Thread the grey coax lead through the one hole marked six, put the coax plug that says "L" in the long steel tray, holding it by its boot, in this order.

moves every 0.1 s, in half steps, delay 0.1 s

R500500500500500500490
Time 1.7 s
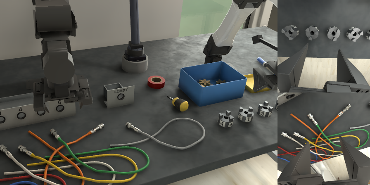C532 R462620424501600501596499527075 L604622464499600500596501528075

R510504501498496500500
R524512501498488500482
R551526507498476500500
R583542515500462500490
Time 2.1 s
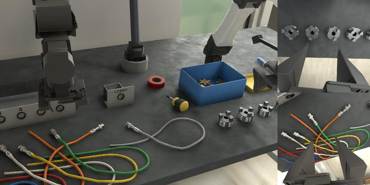C532 R463620424501600501596499528055 L604622464499600500596501528075

R616550523498450502500
R638550524496440501493
R651552524494436501500
R653554526494436501496
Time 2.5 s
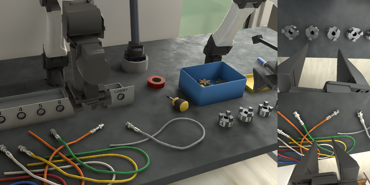C532 R477623427501600500589499546038 L604622464499600500596501528075

R647556527494440501500
R640556523492446499500
R627558517492454499500
R613562515494464499500
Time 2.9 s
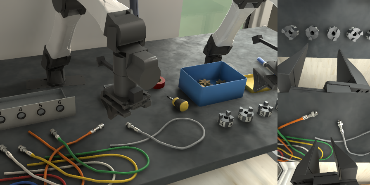C532 R496630433501600500573500568034 L604622464499600500596501528075

R590560510496472501500
R568552507496480501500
R545540502496486501500
hold
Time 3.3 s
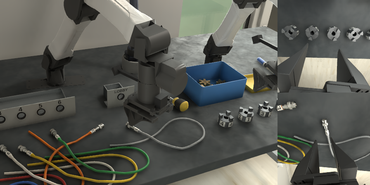C532 R508637437500600500564500577034 L604622464499600500596501528075

hold
hold
R509512491498496500493
R503522496500496502500
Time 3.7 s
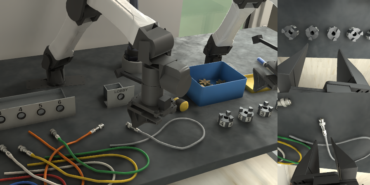C532 R510638437501600499563500578034 L604622464499600500596501528075

R502536502503496504493
R503550504503494506500
R505560505
R503566508
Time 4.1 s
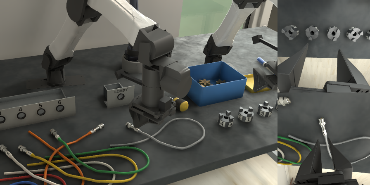C532 R510640437501600499563500578023 L604622464499600500596501528075

R501564508
R499556508503494506500
R497544506
R497534504
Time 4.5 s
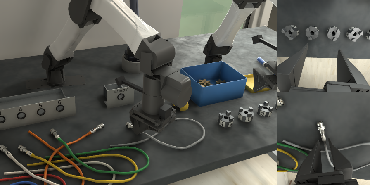C532 R510646438499600500562500579023 L604622464499600500596501528075

hold
R499524504503496504500
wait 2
R497524504503496504477
hold
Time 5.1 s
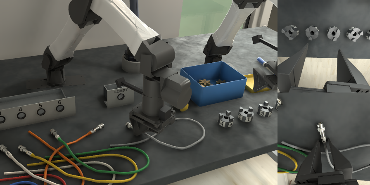C532 R510646438499600500562500579023 L604622464499600500596501528075

hold
R499524506
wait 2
R512496496492496489500
R522468487482496474500
R528436480470498456500
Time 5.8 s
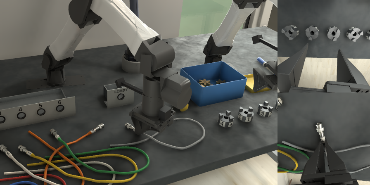C532 R510646438499600500561501579008 L604622464499600500596501528075

R531400474457498439500
R530366472448498428500
R532338471441498421500
R530330472441498421500
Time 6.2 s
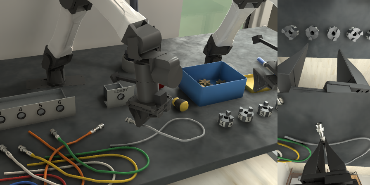C532 R511638438517598487562500579008 L604622464499600500596501528075

R523334477443500425500
R518344485448502430500
R511350492453502434500
R506354497458502441500
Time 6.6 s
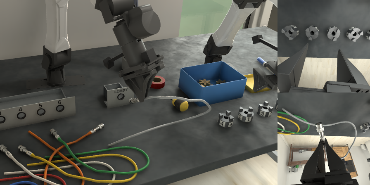C532 R512617436545582465562500578008 L604622464499600500596501528075

R500352500463502447500
R490348501468502454500
R478348505475504461500
R455362510480504472500
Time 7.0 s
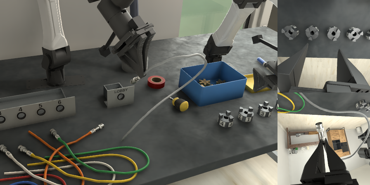C532 R511599436560564452562500578008 L604622464499600500596501528075

R431378515485504482500
R412392520490504487500
R394410524493506493500
R379446532498506498500
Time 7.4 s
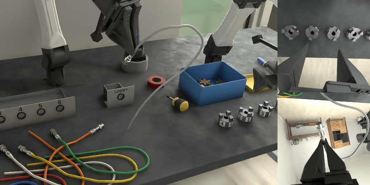C532 R503584437564554445565500576008 L604622464499600500596501528075

R374478537502504502500
R372498539504504503500
R372510539504502503500
R374524541506502503500
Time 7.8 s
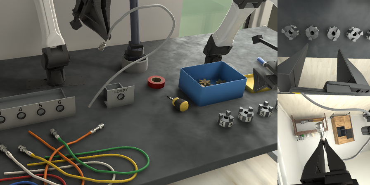C532 R486577438561551439570501571008 L604622464499600500596501528075

R380534538504500503500
R385544534504502503500
R393560531505502505500
R404584525510506511500
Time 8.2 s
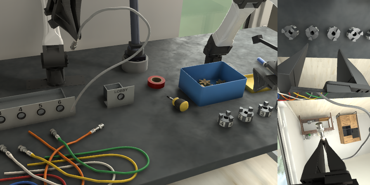C532 R468580440555552435576501565008 L604622464499600500596501528075

R416608523519508520500
R441636524536506527500
R459654526549504536500
R471644524558504543500
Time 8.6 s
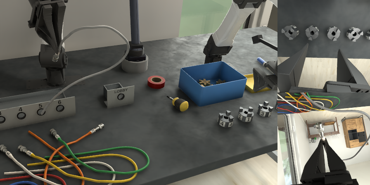C532 R457592443548560436579501561008 L604622464499600500596501528075

R473626524565506550500
R475608528568506555500
R472592530569506559500
R471578528569506561500
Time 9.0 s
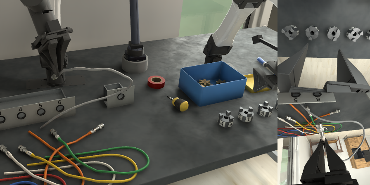C532 R455610445535583457579498562008 L604622464499600500596501528075

R476568519565506560500
R483564508562508556500
R496560497557512551500
R509548475546518538500
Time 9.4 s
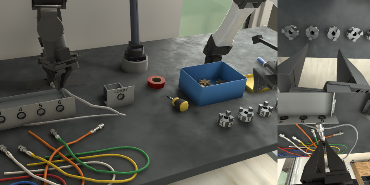C532 R454621447513598485579499562008 L604622464499600500596501528075

R523536448530526526500
R532534423512536513500
R534538409497540504500
R526558426492540501500
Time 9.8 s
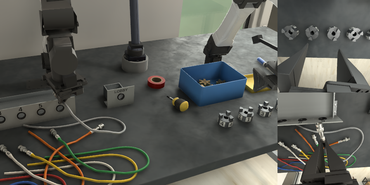C532 R456627441500600501583499555008 L604622464499600500596501528075

R517574449492536499500
R510568470490528497500
R502554488487520496500
R495542505
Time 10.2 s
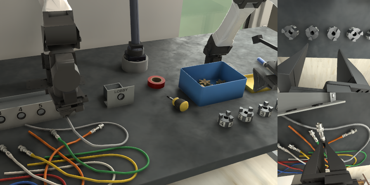C532 R459634435501600498590500544008 L604622464499600500596501528075

R493528509496508497500
R494512503
hold
R499494494
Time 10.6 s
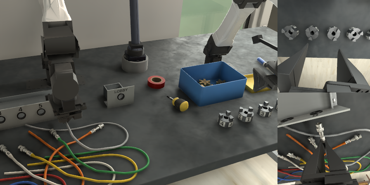C532 R458640437500600499591500541008 L604622464499600500596501528075

hold
hold
R498496502494502501500
R499494504493502505500
R497494510493502507500
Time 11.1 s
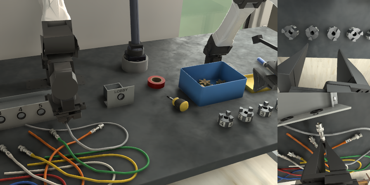C532 R458639437501600498591500541008 L604622464499600500596501528075

R496494515
R496494517493500507500
R498494514
hold
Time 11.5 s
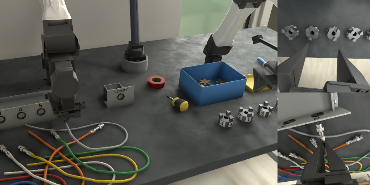C532 R458639438498600497591503541008 L604622464499600500596501528075

hold
hold
R500496500
hold
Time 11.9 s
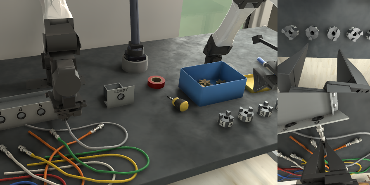C532 R457639439497600497591504542008 L604622464499600500596501528075

R500496502
R499496504
R497496508
R496496513
R492496517496500501500
R489496522
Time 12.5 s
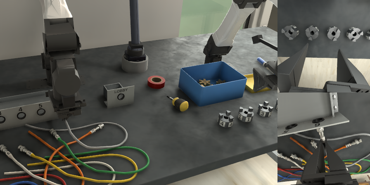C532 R457639441497600497591504542008 L604622464499600500596501528075

R485496524496498501500
R481498527
R478498529
R478500531
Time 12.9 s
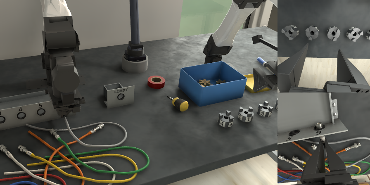C532 R456639444497600497591504542008 L604622464499600500596501528075

R480502529
R481502523
hold
R489500506
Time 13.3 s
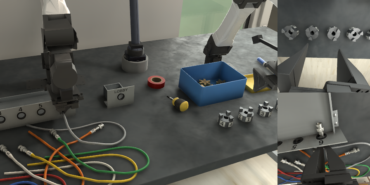C532 R454640448497600497591504542008 L604622464499600500596501528075

hold
hold
R494498499496500501515
R494498499498500500532
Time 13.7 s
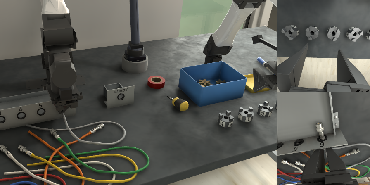C532 R453640449497600497591504542010 L604622464499600500596501528075

R497498494503500504500
R502500486509498505517
R514504466513500506500
R523508446517500508500
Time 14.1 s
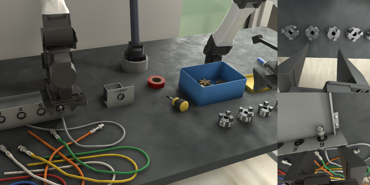C532 R453640449497600498591504542057 L604622464499600500596501528075

R529510431
R527510434509500507500
R520506455507500505500
hold
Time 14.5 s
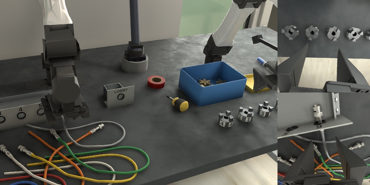C532 R457641440495600503590503543057 L604622464499600500596501528075

R505500491
hold
R500500500503502504487
R502500498503500504500
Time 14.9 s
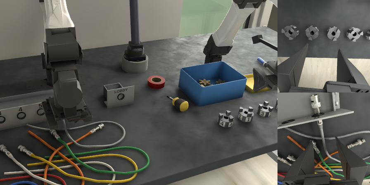C532 R458642438494600504590503543057 L604622464499600500596501528075

R501500494503500504476
R503500490504496503500
R504500485505494505492
R506502481
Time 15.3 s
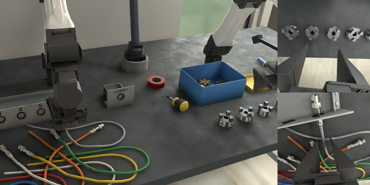C532 R458642438494600505590503543023 L604622464499600500596501528075

R506506481504492503500
R504514485503494504500
R503520490
R501520492500494502500
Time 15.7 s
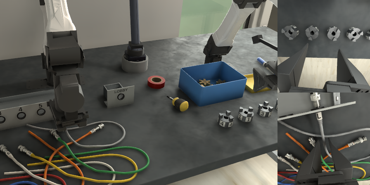C532 R458642436493600506590504544023 L604622464499600500596501528075

hold
hold
R501512494498496502477
R501512496500496502500
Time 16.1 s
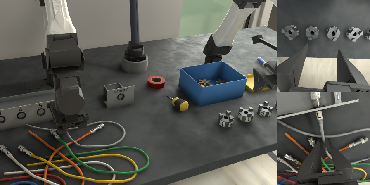C532 R458643436493600506589504545023 L604622464499600500596501528075

R500510498
hold
R500510500
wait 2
R498502502496492501500
R499494506492488497500
R498488518489480493500
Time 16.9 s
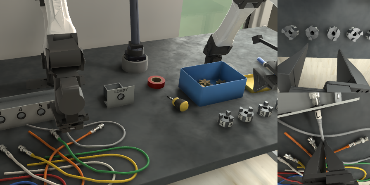C532 R458643435493600505589504545004 L604622464499600500596501528075

R496482531489476491500
R493476541487472490500
R490478548488472489500
R487486552491474491500
